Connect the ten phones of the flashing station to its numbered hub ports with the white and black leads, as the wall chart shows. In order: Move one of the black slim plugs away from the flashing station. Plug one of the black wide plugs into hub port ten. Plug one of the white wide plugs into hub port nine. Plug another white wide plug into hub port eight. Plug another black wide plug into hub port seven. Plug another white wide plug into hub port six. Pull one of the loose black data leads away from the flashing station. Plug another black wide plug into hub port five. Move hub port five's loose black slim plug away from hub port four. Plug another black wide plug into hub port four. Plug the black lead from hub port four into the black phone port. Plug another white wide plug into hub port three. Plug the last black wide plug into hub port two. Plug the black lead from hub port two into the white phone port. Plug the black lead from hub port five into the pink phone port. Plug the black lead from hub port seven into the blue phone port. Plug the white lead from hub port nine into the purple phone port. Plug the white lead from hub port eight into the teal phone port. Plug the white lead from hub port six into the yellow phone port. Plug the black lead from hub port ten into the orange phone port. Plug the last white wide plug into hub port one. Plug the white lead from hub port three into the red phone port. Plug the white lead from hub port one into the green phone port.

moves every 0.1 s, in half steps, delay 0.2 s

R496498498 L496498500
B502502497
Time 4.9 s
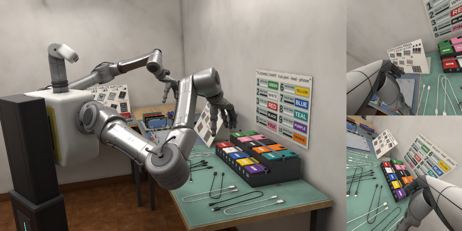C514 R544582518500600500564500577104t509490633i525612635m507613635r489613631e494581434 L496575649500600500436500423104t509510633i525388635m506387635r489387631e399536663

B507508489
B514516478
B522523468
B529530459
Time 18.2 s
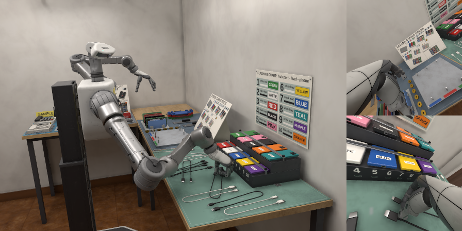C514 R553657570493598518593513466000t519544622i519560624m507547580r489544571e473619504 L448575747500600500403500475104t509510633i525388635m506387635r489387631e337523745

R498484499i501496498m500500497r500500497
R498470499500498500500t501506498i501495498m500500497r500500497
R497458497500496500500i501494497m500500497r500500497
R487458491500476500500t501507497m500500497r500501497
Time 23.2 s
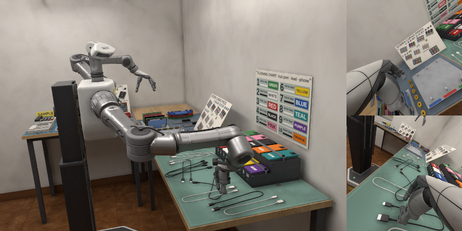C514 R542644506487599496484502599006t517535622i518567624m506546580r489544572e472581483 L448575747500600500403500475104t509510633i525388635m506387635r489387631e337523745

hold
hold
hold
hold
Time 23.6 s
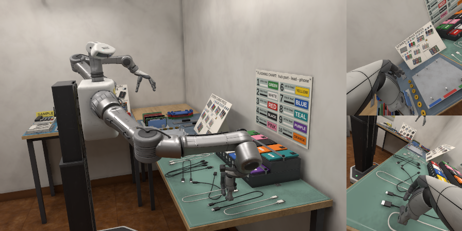C514 R546646501487599496483502599006t517535622i518567624m506546580r489544572e476583486 L448575747500600500403500475104t509510633i525388635m506387635r489387631e337523745

R492506500496494499500
R486516501491488498500
R478528501489484496500
R474538502487482497500
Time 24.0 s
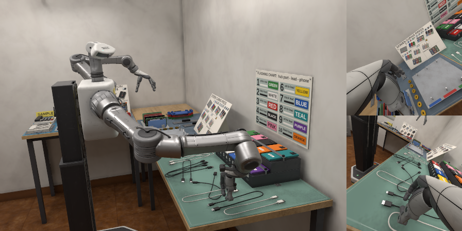C514 R545647501487599494482504598006t517535622i518567624m506546580r489544572e475583486 L448575747500600500403500475104t509510633i525388635m506387635r489387631e337523745

R480534501489486498500
R492524500496494499500
R498510500
hold
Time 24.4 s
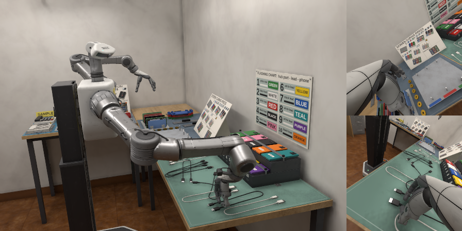C514 R541654501490598484470512595006t517535622i518567624m506546580r489544572e473585485 L448575747500600500403500475104t509510633i525388635m506387635r489387631e337523745

hold
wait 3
R499498502
hold
hold
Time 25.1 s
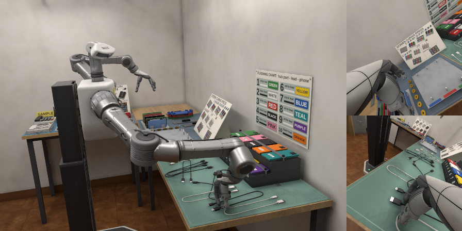C514 R541656501490598484470513595006t517535622i518567624m506546580r489544572e473586485 L448575747500600500403500475104t509510633i525388635m506387635r489387631e337523745

hold
R498500500
R498502500
R498504500
R498504500
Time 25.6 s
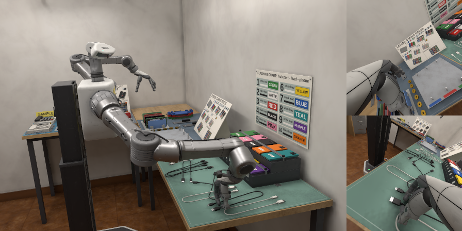C514 R541656501490598484470513595006t517535622i518567624m506546580r489544572e473586485 L448575747500600500403500475104t509510633i525388635m506387635r489387631e337523745

R498504500
R498506500
R498506500
R498498500
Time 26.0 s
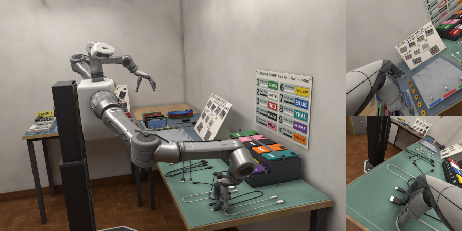C514 R541657501490598484470512595006t517535622i518567624m506546580r489544572e473587485 L448575747500600500403500475104t509510633i525388635m506387635r489387631e337523745

R498496499
hold
hold
hold
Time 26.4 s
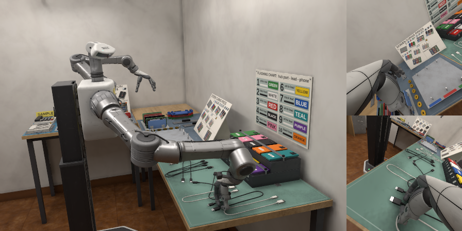C514 R541657501490598484470513595006t517535622i518567624m506546580r489544572e473587485 L448575747500600500403500475104t509510633i525388635m506387635r489387631e337523745

hold
R498500499
hold
R498502500
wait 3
Rt501504500i500497501
Rt501505500i500496501
Rt501505500
Rt501505500i501495500
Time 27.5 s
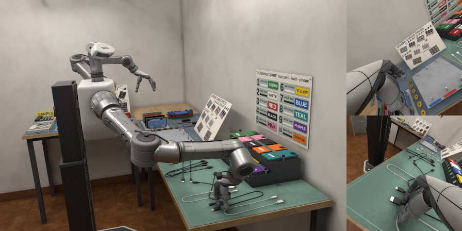C514 R541657501490598484470512595003t517537623i518565623m506546580r489544572e473587485 L448575747500600500403500475104t509510633i525388635m506387635r489387631e337523745

Rt501505500i501495500
Rt501505500i501495500
Rt501504500i500495500
Rt500503499i500498499
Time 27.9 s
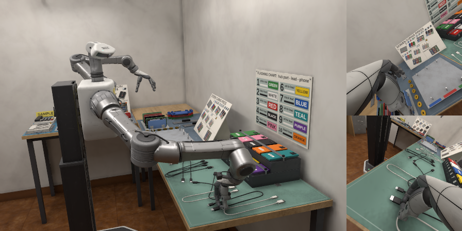C514 R541657501490598484470513595000t518543623i520560624m506546580r489544572e473587485 L448575747500600500403500475104t509510633i525388635m506387635r489387631e337523745

Rt501507497i501495497m500501498r500500498
Rt501507497i501494497m500500497r500500497
Rt501507498m500500496r500500497
Rt501506498m500500497r500500497
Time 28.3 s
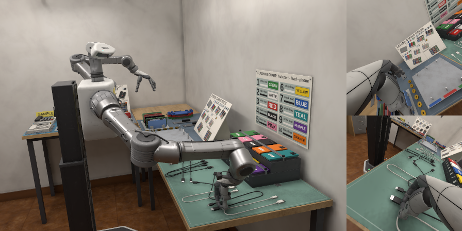C514 R541657501490598484470513595000t519544622i520559623m506547579r489544571e473587485 L448575747500600500403500475104t509510633i525388635m506387635r489387631e337523745

Rm500500497r500500497
Rm500500497r500500497
R498494500
R498486500m500501499r500501498
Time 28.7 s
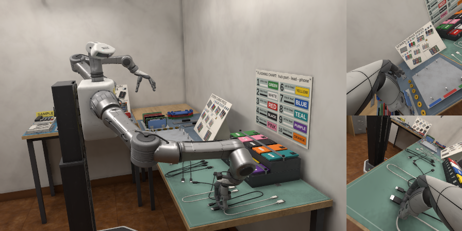C514 R541657501490598484470513595000t519544623i520558624m506547575r489544567e473587485 L448575747500600500403500475104t509510633i525388635m506387635r489387631e337523745

R498472500
R498458500500502500500t501507497i501494497m500501499
R502454508500520500500t501508497m500500498r500501499
R507458521500548500500t501508496i501493496m500500497r500501498
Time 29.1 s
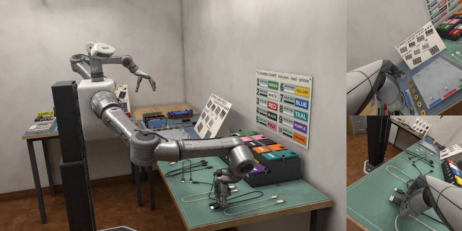C514 R541653501490598484470513595000t519544623i520558624m507548573r489545564e473585485 L448575747500600500403500475104t509510633i525388635m506387635r489387631e337523745

R509472531502570500500
R510484533501580498500t501509496i501492496m500501497r500501498
R510494535501584498500e454472472
R510498535501586498500e455466474
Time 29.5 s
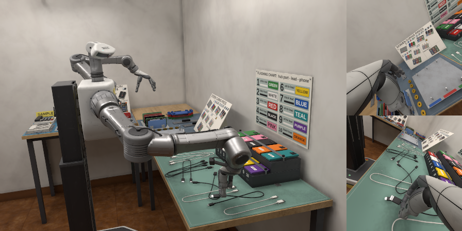C514 R543646506485598488508513599000t519544623i519558623m507548570r489546562e468580481 L448575747500600500403500475104t509510633i525388635m506387635r489387631e337523745

R510498535501586498500e460458477
R510498535501584496500e462458480
R510500535501584496500
R509500537501584496500
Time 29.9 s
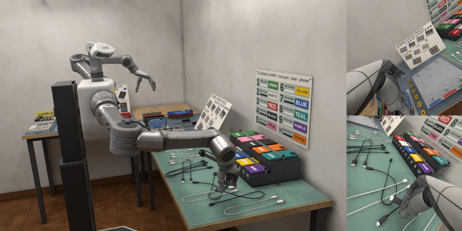C514 R545646513481598499565514574000t519544623i519558623m507549568r489546561e459573475 L448575747500600500403500475104t509510633i525388635m506387635r489387631e337523745

R507500539501584498500
R507500539501584496500
R509500537501586496500
R509498537501586496500
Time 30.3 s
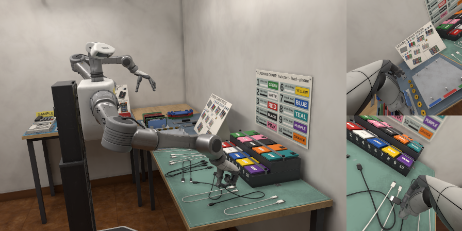C514 R547646522484598510597514522000t519544623i519558623m507549568r489546561e455569473 L448575747500600500403500475104t509510633i525388635m506387635r489387631e337523745

R509498537499586496500t501509496r500500499
R509498539497584497500
R509500539498584499500
R509500539498586500500
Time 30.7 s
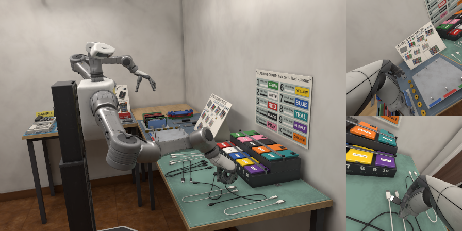C514 R550646530495598518591512460000t519544623i519557623m507549568r489546561e456585476 L448575747500600500403500475104t509510633i525388635m506387635r489387631e337523745

R510500541498586500500
R512500542498584500500e582560585
R526510539498572500500e585522574
R547524534496552501500e582500567
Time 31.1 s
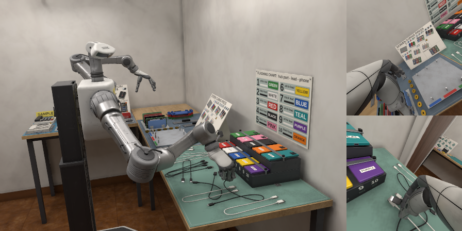C514 R553646538507598517549512414000t519544623i519557623m507549568r489546560e469603490 L448575747500600500403500475104t509510633i525388635m506387635r489387631e337523745

R554528526496530501500e564502561
R543522517498512500500e539506544
R525514509
R509504502
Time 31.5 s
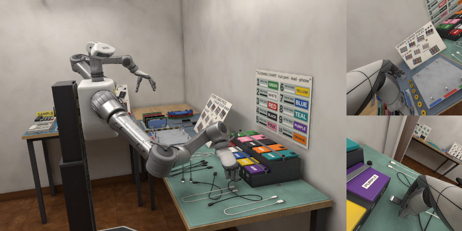C514 R563651545512599513518510402000t519545623i519557623m507549568r489546560e485606504 L448575747500600500403500475104t509510633i525388635m506387635r489387631e337523745

hold
hold
hold
hold
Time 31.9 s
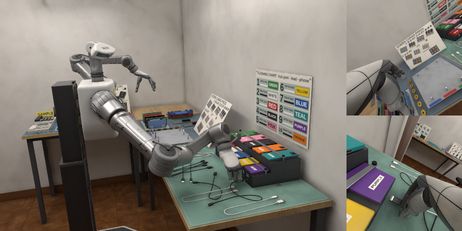C514 R565652545512599512517510402000t519545623i519557623m507549568r489546560e487607507 L448575747500600500403500475104t509510633i525388635m506387635r489387631e337523745

Rt501508497i501494498
Rt501505498i501496499
R500500498i501497499m500499502r500499501
Rm500499503r500499502
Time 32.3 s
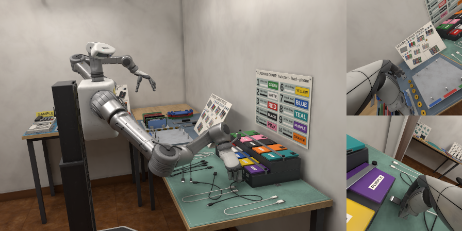C514 R565653545512599512518510402000t519544623i519557624m507549568r489546560e487607507 L448575747500600500403500475104t509510633i525388635m506387635r489387631e337523745

Rr500499503
R498498499i500496498m500500502
hold
R498498499502500500500
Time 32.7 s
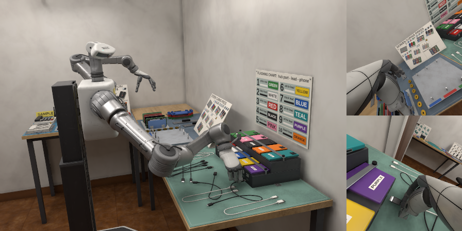C514 R565653545512599512518510402000t519544623i520558624m507548571r489545563e487607507 L448575747500600500403500475104t509510633i525388635m506387635r489387631e337523745

R498498499508500498500
R499498496516498496500
R499496494521498495500
R497498495526498496500
